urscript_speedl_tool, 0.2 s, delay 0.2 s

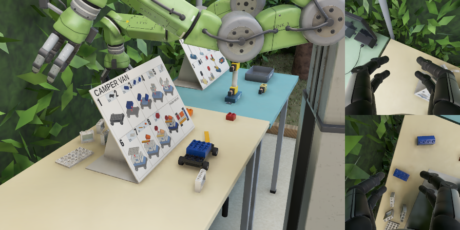R -202 496 1392, 2 99 16, 99 0 -12, 76, tips 18 -46 146, 18 46 146, -18 46 146, -18 -46 147. L -278 251 838, -57 82 2, 4 0 100, 59, tips 18 38 147, 18 -37 147, -18 -37 147, -18 38 147. Base. Camera 629, 0 40 92, 100 0 0

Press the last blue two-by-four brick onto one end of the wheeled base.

speedl(in_tool([-0.005, 0.001, 0.112, -0.07, -0.13, 0.66]), a=5) # right
rq_move(101) # right
set_thumb([0.000, 0.000, 0.000]) # right
set_index([0.000, 0.000, 0.000]) # right
set_middle([0.000, 0.000, 0.000]) # right
set_ring([0.000, 0.000, 0.000]) # right
speedl(in_tool([0.000, 0.000, 0.000, 0.00, 0.00, 0.00]), a=5) # left
rq_move(135) # left
set_thumb([0.000, 0.000, 0.000]) # left
set_index([0.000, 0.000, 0.000]) # left
set_middle([0.000, 0.000, 0.000]) # left
set_ring([0.000, 0.000, 0.000]) # left
set_base([0.000, 0.000, 0.00])
